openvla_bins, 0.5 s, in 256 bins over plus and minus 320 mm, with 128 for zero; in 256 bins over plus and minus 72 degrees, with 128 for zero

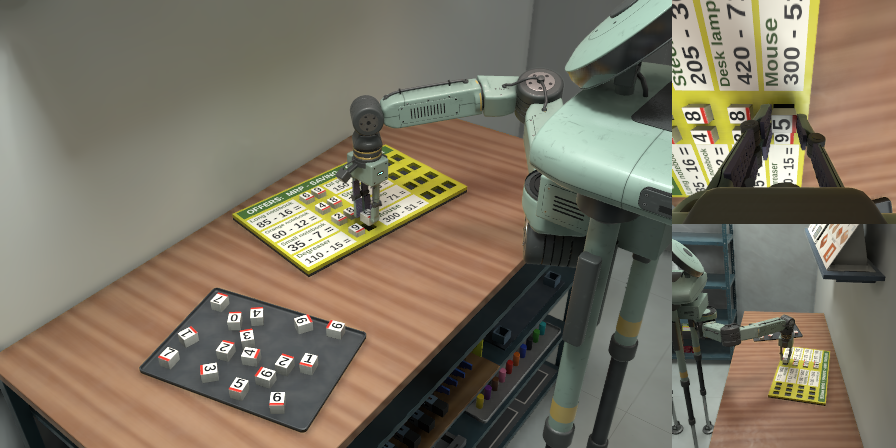R 75 -30 1725, 4 82 57, 64 42 -65, 30. Base. Camera 1025, -4 -82 -57

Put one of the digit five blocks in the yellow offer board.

128 130 129 128 128 128 52 128 128 128
